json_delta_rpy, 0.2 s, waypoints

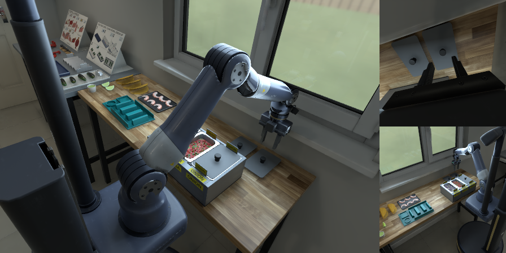R 602 -100 980, -1 0 -100, 1 -100 0, 46. Base. Camera -154 -382 1565, 58 57 -59, 73 -68 6

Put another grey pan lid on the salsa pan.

{"arm": {"position": {"x": 0.0, "y": 0.0, "z": -4.0}, "rotation": {"roll": -0.1, "pitch": -0.5, "yaw": -0.5}}, "base": {"forward": 0.0, "left": -0.5, "turn_left": 0.0}}
